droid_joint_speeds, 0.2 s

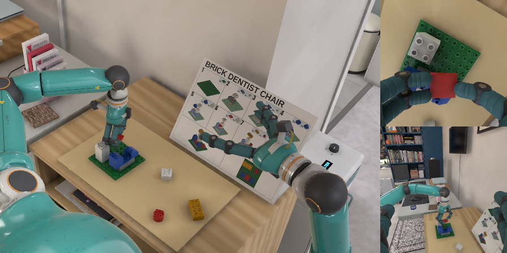R joints 94 49 24 125 100 -86 108, 389 -118 502, 31 95 -7, 95 -31 3, 126, tips 0 -75 146, 12 74 147, -12 74 147. L joints 103 83 -65 100 -84 91 59, 533 316 91, 0 0 -100, 95 30 0, 25, tips 0 21 130, 12 -21 130, -12 -21 130. Torso joints 331. Base. Camera -302 -397 1140, 65 36 -67, 55 -83 9

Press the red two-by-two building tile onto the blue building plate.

[-0.01, 0.00, 0.00, 0.00, 0.00, 0.00, 0.00, 0.00, 0.000, 0.000, 0.000, 0.000, 0.000, 0.000, 0.000, 0.000, 0.000, 0.03, -0.05, -0.02, 0.13, -0.01, 0.00, 1.77, 0.92, 0.000, 0.000, 0.000, 0.000, 0.000, 0.000, 0.000, 0.000, 0.000, 0.002, 0.000, 0.000, 0.00]
